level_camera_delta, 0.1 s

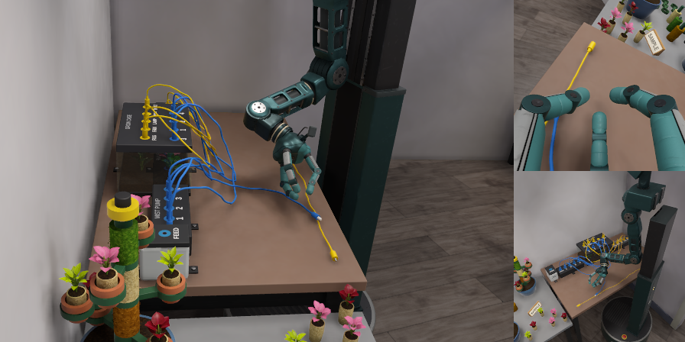R 162 663 1217, 21 56 -80, -98 13 -17, 28, tips 0 -22 153, 20 11 152, -19 11 153. Base. Camera 1529, 4 45 89, 100 -8 0

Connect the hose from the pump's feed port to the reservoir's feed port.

R509509514495485511501t500500500i500501500m500501500 B500500500
